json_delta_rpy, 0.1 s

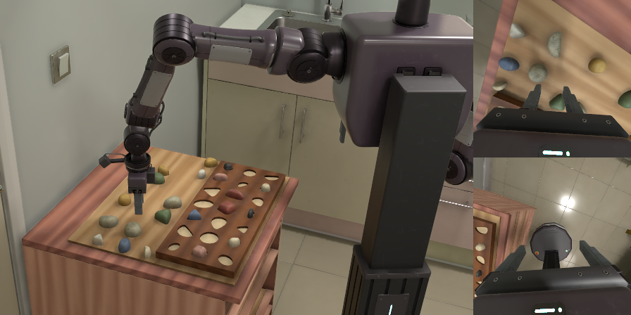R 373 -44 983, 0 0 -100, 0 -100 0, 110. L 190 619 876, 0 -1 -100, 100 -2 0, 44. Base. Camera -1308 551 1915, 85 -11 -51, -10 -99 5

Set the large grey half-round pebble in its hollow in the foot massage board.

{"left": {"position": {"x": 0.8, "y": 20.8, "z": -1.0}}}
